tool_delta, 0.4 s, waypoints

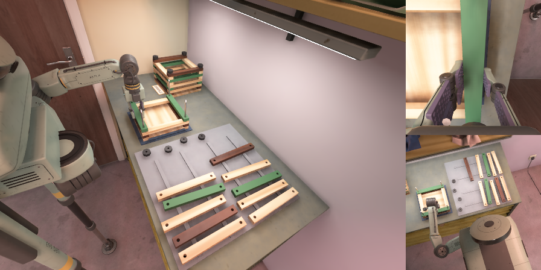R -265 590 733, -1 100 0, -87 0 -49, 29. Base. Camera 674, 7 69 72, 100 -10 0

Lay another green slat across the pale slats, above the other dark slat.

R500500504500501500490 B500500500
